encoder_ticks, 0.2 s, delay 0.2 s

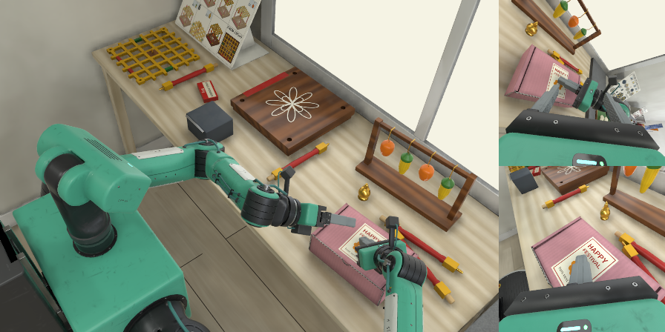R joints 63 58 -65 103 -77 49 -35, 633 -204 834, 31 71 -63, 92 -39 1, 0. L joints 67 2 -67 114 16 -91 -69, 545 -169 964, 78 -43 -45, 2 -71 71, 88. Torso joints 479. Base. Camera -14 -567 1894, 40 53 -75, 80 -60 0
2766,2709,1306,3220,1169,2610,1651,0,2807,2068,1281,3350,2226,1014,1260,88,479,0,0,2048

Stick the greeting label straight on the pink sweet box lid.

2772,2716,1307,3231,1168,2619,1664,1,2808,2068,1282,3350,2227,1013,1260,88,478,0,0,2048
